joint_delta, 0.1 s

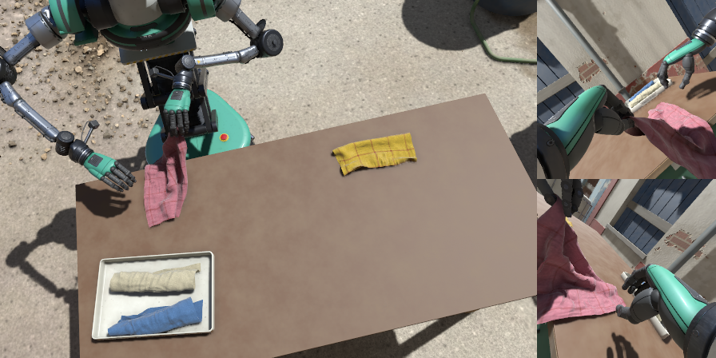R joints 74 70 -86 107 136 -10 -62, 551 -154 899, 37 41 -84, 56 62 55, 32, tips 15 24 124, 21 71 125, 4 70 125, -13 71 121, -28 73 109. L joints 27 41 -50 142 -15 -63 55, 447 26 956, 60 -21 -77, -73 25 -63, 0, tips 15 -38 126, 20 -52 126, 4 -51 126, -13 -46 122, -27 -49 109. Torso joints 229. Base. Camera 1243 257 2154, -42 2 -91, 21 98 -7

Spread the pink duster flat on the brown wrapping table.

R501500499500500500501501t500500500m500500500l500500500 L593472541516662379438500t502481493i499511496m500504498l500500500 B500500500
